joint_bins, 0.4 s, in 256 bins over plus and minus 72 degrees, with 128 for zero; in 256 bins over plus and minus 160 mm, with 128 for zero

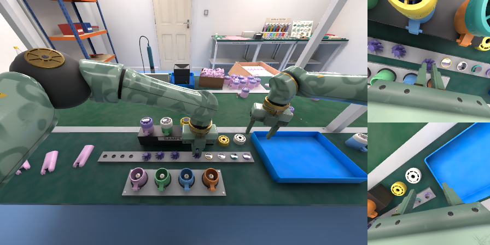R joints 128 50 -119 96 -104 92 -147, 568 -298 94, -1 0 -100, -34 -94 0, 66. L joints 124 -1 -115 86 132 -79 101, 507 -50 60, 0 0 -100, 0 -100 0, 12. Torso joints 168. Base. Head 0 42. Camera 232 0 455, 74 0 -67, 0 -100 0

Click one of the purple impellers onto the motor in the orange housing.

128 128 128 128 128 128 128 154 138 121 133 141 133 130 145 0 128 128 128 128 128 128
